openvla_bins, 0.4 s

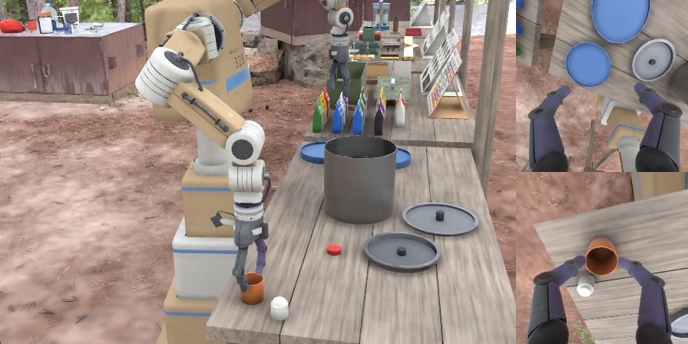R -13 226 1272, 3 93 37, 45 -34 83, 47, tips 0 -33 146, 0 31 146. L 271 -279 1995, 3 93 36, 26 34 -90, 99, tips 0 58 146, 0 -57 147. Base. Camera 722, -3 -93 -36

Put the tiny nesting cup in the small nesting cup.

129 115 125 128 128 128 60 128 143 123 128 108 119 128 128 128 128 128 128 200 128 128 128 128 128 128 128 128 128
